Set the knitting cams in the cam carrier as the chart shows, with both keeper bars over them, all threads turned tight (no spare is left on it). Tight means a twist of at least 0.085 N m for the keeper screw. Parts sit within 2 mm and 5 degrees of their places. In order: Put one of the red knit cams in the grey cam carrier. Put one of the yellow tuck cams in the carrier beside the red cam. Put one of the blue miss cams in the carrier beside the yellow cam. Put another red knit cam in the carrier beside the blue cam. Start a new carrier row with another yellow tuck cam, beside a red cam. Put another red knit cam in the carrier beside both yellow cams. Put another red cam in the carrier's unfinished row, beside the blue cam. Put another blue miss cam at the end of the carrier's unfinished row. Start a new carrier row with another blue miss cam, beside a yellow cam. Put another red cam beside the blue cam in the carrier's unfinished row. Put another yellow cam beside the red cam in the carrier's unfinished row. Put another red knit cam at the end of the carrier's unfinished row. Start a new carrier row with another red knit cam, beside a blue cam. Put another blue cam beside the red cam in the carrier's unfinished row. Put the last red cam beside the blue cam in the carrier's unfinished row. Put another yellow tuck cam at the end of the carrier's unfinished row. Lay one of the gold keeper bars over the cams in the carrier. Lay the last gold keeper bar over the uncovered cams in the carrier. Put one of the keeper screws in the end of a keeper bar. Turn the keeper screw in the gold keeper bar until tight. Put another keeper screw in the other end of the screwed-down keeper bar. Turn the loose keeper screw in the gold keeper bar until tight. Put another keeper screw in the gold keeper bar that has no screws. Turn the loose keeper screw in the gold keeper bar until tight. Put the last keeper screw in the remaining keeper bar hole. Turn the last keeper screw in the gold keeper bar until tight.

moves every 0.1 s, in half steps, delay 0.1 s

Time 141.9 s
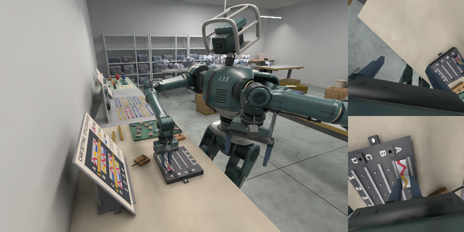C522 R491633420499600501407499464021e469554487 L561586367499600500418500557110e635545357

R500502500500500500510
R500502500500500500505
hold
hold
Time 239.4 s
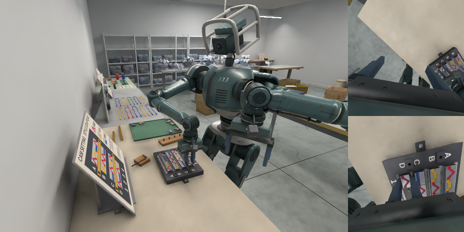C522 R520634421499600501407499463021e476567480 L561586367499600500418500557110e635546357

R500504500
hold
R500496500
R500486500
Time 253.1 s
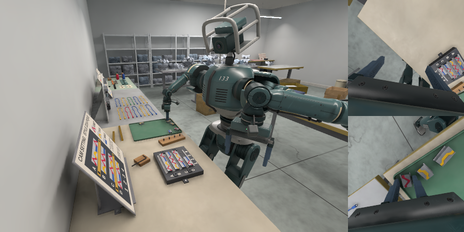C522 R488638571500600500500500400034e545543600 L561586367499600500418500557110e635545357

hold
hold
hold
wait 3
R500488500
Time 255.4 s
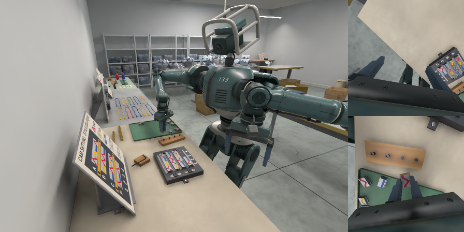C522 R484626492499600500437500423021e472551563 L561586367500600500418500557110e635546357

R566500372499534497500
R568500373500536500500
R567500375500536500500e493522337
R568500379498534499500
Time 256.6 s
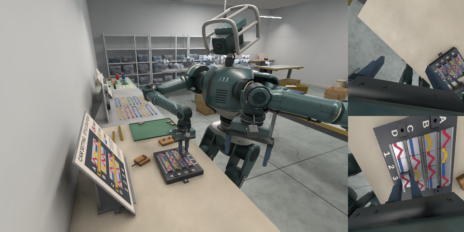C522 R513629438499600500407499464021e467563495 L561586367499600500418500557110e635546357

hold
R500502500
R500506500
R500510500
R500512500
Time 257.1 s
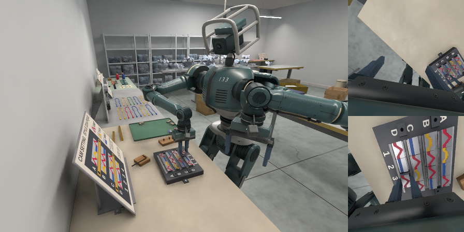C522 R513629438499600500407499464021e467563496 L561586367499600500418500557110e635546357

R501514498
R501514498
R500512500
R500508500
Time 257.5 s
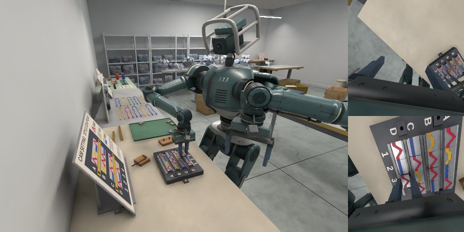C522 R513632438499600501407499464021e467565495 L561586367499600500418500557110e635546357

R500506500
hold
hold
hold
R500500500
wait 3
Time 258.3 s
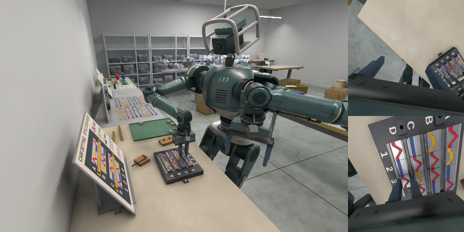C522 R513633438499600500407499464021e467565495 L561586367499600500418500557110e635546357

R500500500500500500510
R500502500500500500505
hold
hold
R500496500
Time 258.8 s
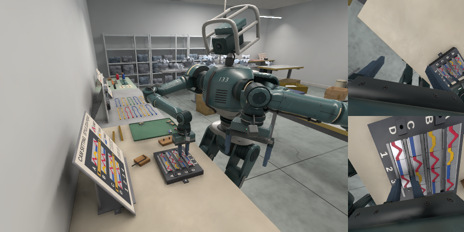C522 R513634438499600501407499464026e467565495 L561586367499600500418500557110e635546357

R500486500
R497478501
R493472508500502500500
R482474528500508500500
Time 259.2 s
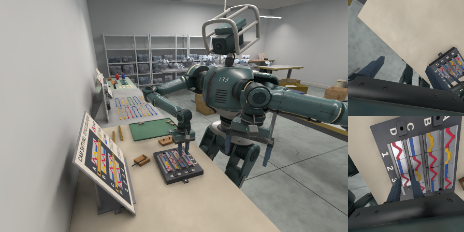C522 R513631438499600500407499464026e467564496 L561586367499600500418500557110e635546357

R462486557500518500500
R445498583500528500508
R433502600501532498500
R429502607501534498500
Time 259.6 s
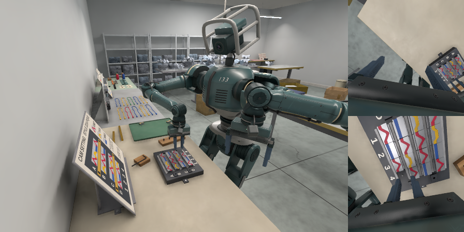C522 R505627449499600500403499476026e462561510 L561586367499600500418499557110e635546357

R428500609502536501500
R427500611502536501500e522478644
R427500611502536501500e536474640
R428500609500536500500e550472635
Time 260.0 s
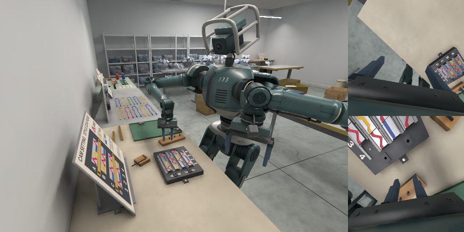C522 R490627473500600500400500503034e463558542 L561586367499600500418499557110e635546357

R426500608500536500500
R426500610502534501500
R426502610502534501500
R426500608502536501500
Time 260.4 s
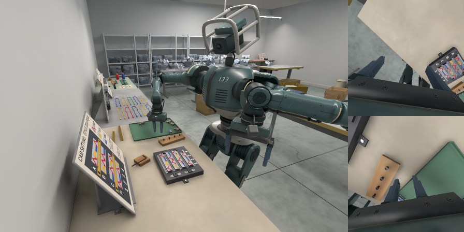C522 R474627497500600500404500529034e476553569 L561586367499600500418499557110e635546357

R427500611502536501500
R427500611500536500500
R427500611499536502500
R426500608499536502500
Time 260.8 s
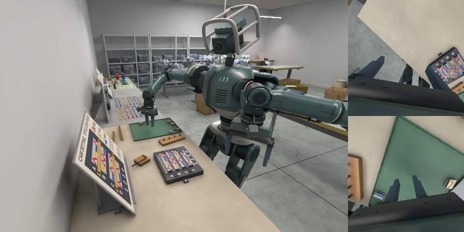C522 R458627521501600500416501554034e491549584 L561586367499600500418499557110e635546357

R427500606502534501500
R434504598502532501500
R449516578500526500500
R466524552500516500500
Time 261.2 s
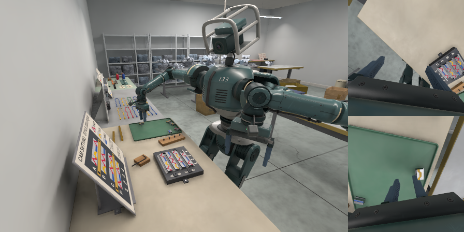C522 R442628544500600500433500574034e497548589 L561586367499600500418499557110e635546357

R483526526502508501500
R496522507
R500512500
hold
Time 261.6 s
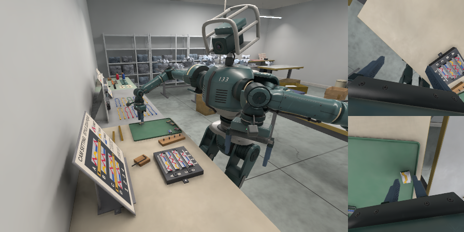C522 R438633551500600500439500579034e496548588 L561586367499600500418500557110e635546357

hold
R503510499500502500500
R502518501500504500500
R502522501
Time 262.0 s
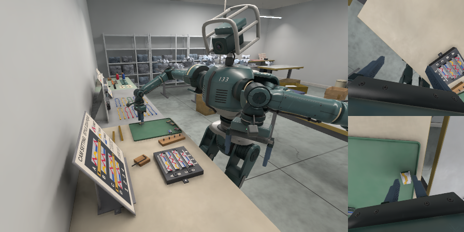C522 R438635551500600500440500580034e495548588 L561586367499600500418500557110e635546357

R500520500
R500512500
hold
hold
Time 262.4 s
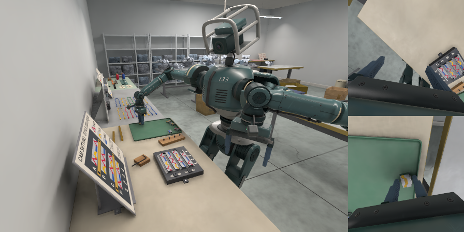C522 R438638551500600500440500580034e494549587 L561586367499600500418500557110e635546357

R500500500500500500478
hold
hold
hold
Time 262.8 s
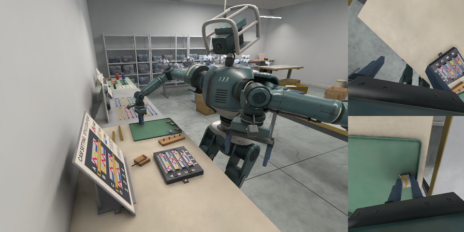C522 R438638551500600500440500580022e494549587 L561586367499600500418500557110e635546357

hold
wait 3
R500490500
R503474499
R505450491500498500500
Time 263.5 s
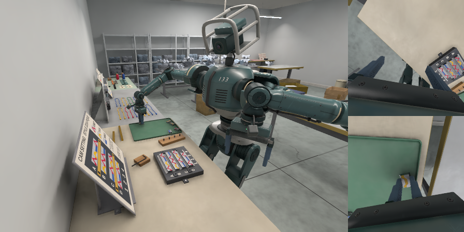C522 R438637551500600500440500580021e495549587 L561586367499600500418500557110e635546357

R513438479500492500500
R533452450500482500500
R554476419500472500500
R570492397500464500500
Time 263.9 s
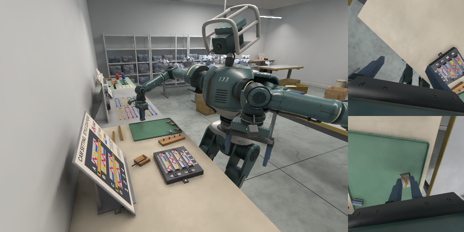C522 R443626543500600500433500574021e498547589 L561586367499600500418500557110e635546357

R578498387500460500500
R581500384501458498500
R581500384499458497500e442516458
R579500383499458497500e432514444
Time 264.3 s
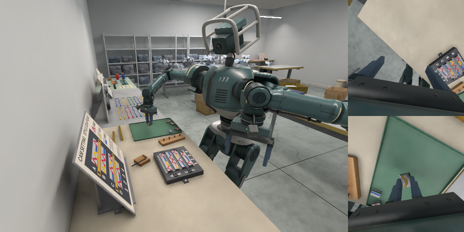C522 R462626516500600501412500547021e489550583 L561586367499600500418500557110e635545357

R579500383500458500500e423514428
R581500384500460500500e419518408
R581498384498460499500e421520388
R581500384499458497500
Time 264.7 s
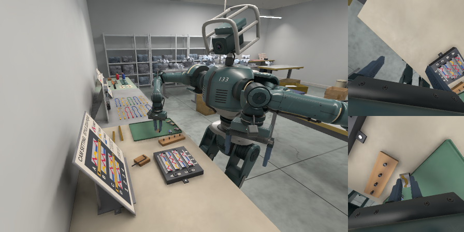C522 R478626493499600501402499521021e476553569 L561586367499600500418500557110e635546357

R579500383500458500500
R581498384500458500500
R580500385498458499500e473518341
R578500387498460499500e491514343
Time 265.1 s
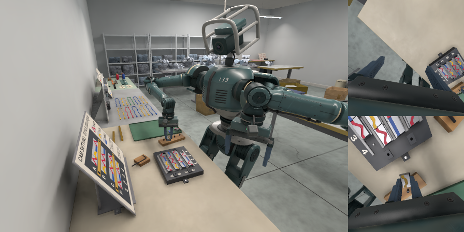C522 R495626468499600501401499489021e462558538 L561586367499600500418500557110e635546357

R571498395498462499500e507514357
R556502422499472497500e513510397
R535508451498482499500
R514512477
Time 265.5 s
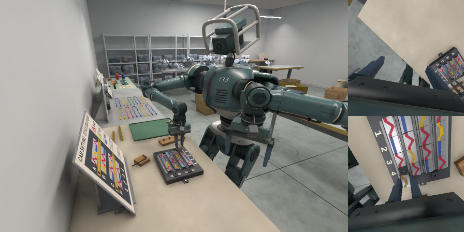C522 R509626448499600501406500466021e463561508 L561586367500600500418500557110e635546357

R503512492
R500508500
hold
hold
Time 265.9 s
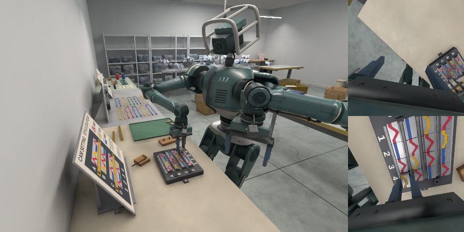C522 R510628447499600500407499464021e464562504 L561586367499600500418500557110e635546357

hold
R500504500
R500510500
R500514500
R501514498
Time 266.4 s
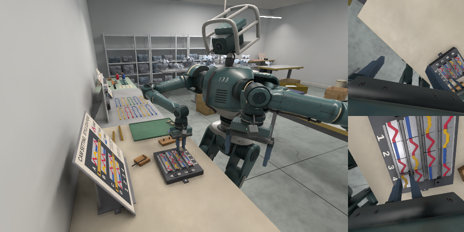C522 R510630447499600500407499464021e464563504 L561586367499600500418500557110e635546357

R501514498
R500510500
R500508500
R500506500
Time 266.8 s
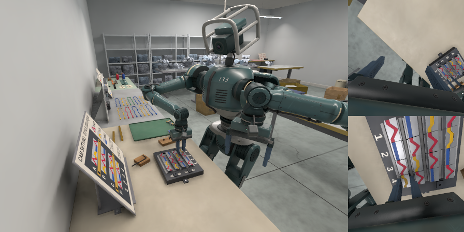C522 R510633447499600500407499464021e464564504 L561586367499600500418500557110e635546357

hold
R500502500
hold
hold
R500500500
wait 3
R500500500500500500510
R500500500500500500505
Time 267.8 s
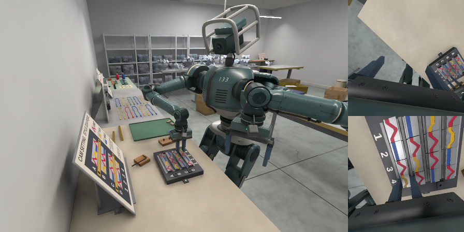C522 R510633447499600500407499464022e464565504 L561586367499600500418500557110e635546357

hold
hold
R500498500
R500488500
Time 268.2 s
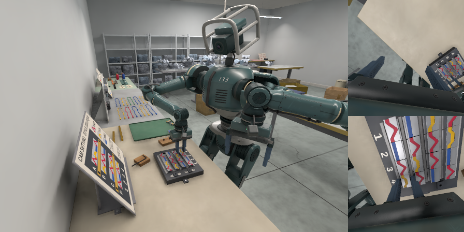C522 R510633447499600500407499464026e464565504 L561586367499600500418500557110e635546357

R497478501500502500500
R490472505500508500500
R472476514501522498500
R444488530501544498500
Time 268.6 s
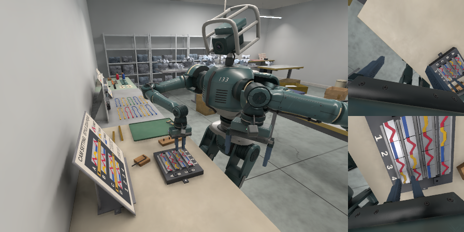C522 R508628447499600500405499468026e464563505 L561586367499600500418499557110e635546357

R418498544500566500500
R404500555502580501500
R397500556502586501500
R395500556500586500500
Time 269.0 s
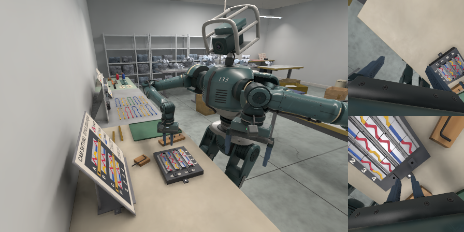C522 R490627457500600501402500519026e461561522 L561586367499600500418499557110e635546357

R393502557500586500500e510486583
R394502558500586500500
R394500558500586500500
R395500556500586500500
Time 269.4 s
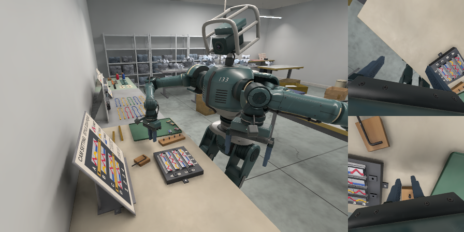C522 R464627471500600500441500581026e464559545 L561586367499600500418499557110e635546357

R395500556500586500500
R394500558502586501500
R394500558502586501500
R394500558500586500500
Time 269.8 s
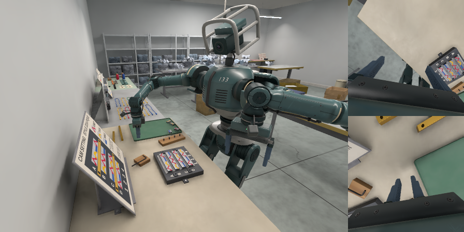C522 R444627482501600500495500600026e466558551 L561586367499600500418499557110e635546357

R394500558500586500500e501490504
R395500556501586503500
R393500555501586503500
R395502556500586500500
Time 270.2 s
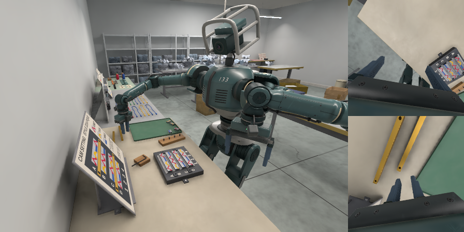C522 R421627494500600500557500582026e467557552 L561586367499600500418499557110e635546357

R400504553500580500500
R415512546502568501500
R438520534502550501500
R467522516501528503500
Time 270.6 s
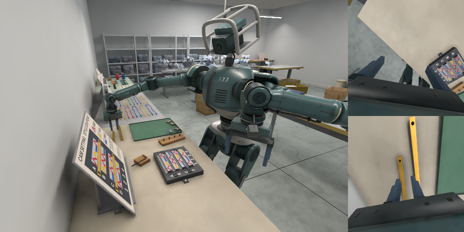C522 R401629505501600500592499539026e464559544 L561586367499600500418500557110e635546357

R488518504501510503500
R498510499
hold
hold
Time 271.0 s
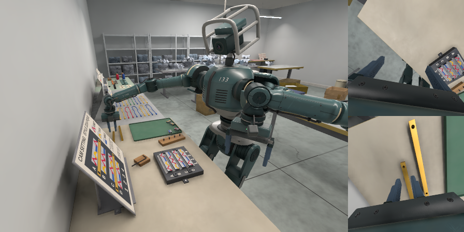C522 R398632507500600500595500531026e463561540 L561586367499600500418500557110e635546357

hold
hold
R503500492
R504500480
R512500458
